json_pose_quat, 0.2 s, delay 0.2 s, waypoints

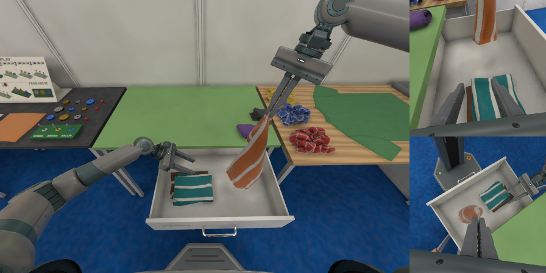R 506 -206 1167, -17 27 -95, 66 75 10, 3. L 531 65 798, 2 -74 -67, -100 -2 0, 58. Base. Head 0 48. Camera 134 0 1468, 67 0 -75, 0 -100 0
{"right": {"position": [0.506, -0.206, 1.167], "rotation": [0.126, -0.340, -0.926, -0.099], "gripper": 0.003}, "left": {"position": [0.531, 0.065, 0.798], "rotation": [0.283, 0.652, -0.640, 0.291], "gripper": 0.058}, "base": [0.000, 0.000, 0.000], "head": [0.001, 0.838]}

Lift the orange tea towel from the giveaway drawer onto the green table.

{"right": {"position": [0.509, -0.200, 1.182], "rotation": [0.118, -0.230, -0.963, -0.069], "gripper": 0.000}, "head": [0.004, 0.837]}
